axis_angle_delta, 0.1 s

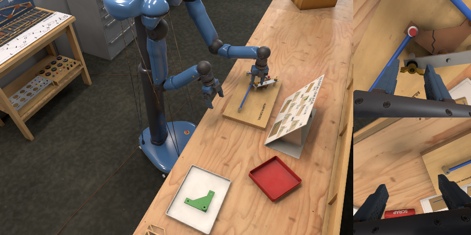R 412 -215 169, 35 0 -94, 28 95 10, 94. L 585 98 105, 0 0 -100, 92 39 0, 47. Base. Camera 689 -1324 1286, -29 61 -74, 92 39 -3

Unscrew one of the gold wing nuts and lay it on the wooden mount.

right position: 0.0 0.0 0.0
left position: 0.0 0.0 0.0; gripper: 0.5
